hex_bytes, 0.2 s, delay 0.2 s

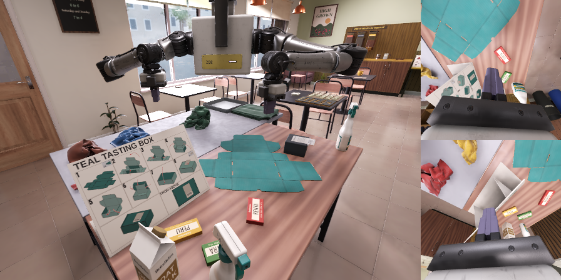R -235 196 818, 0 100 0, 100 0 3, 0. L 221 232 727, 0 100 0, 45 0 -89, 0. Base. Camera 613, -1 44 90, 100 3 0

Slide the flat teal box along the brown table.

800800800800800800FF1800800800800800800FFF8EB98269B
